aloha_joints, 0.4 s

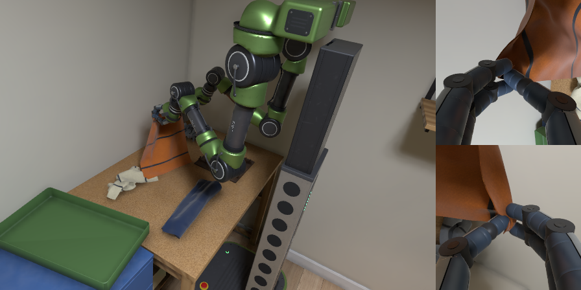R joints -12 -3 128 -3 -106 0, 553 -133 329, 85 14 -50, 49 12 86, 0, tips 0 -7 146, 12 6 148, -12 7 147. L joints -20 -2 127 -3 -105 6, 547 77 330, 85 -19 -49, -48 11 -87, 0, tips 0 4 145, 12 -5 148, -12 0 145. Torso joints 768. Base. Camera -218 998 939, 37 -77 -52, -86 -50 13
[-0.341, -0.027, 2.220, -0.048, -1.837, 0.101, 0.00, 0.000, 0.004, 0.145, 0.012, -0.005, 0.148, -0.012, 0.000, 0.145, -0.205, -0.044, 2.238, -0.045, -1.847, -0.003, 0.00, 0.000, -0.007, 0.146, 0.012, 0.006, 0.148, -0.012, 0.007, 0.147, 0.768, 0.000, 0.000, 0.000]

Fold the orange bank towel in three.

[-0.373, 0.009, 2.211, -0.065, -1.835, 0.127, 0.00, 0.000, -0.018, 0.132, 0.012, 0.017, 0.136, -0.012, 0.012, 0.138, -0.164, -0.042, 2.266, -0.018, -1.836, 0.017, 0.00, 0.000, 0.019, 0.131, 0.012, -0.016, 0.136, -0.012, -0.013, 0.137, 0.768, 0.000, 0.000, 0.000]
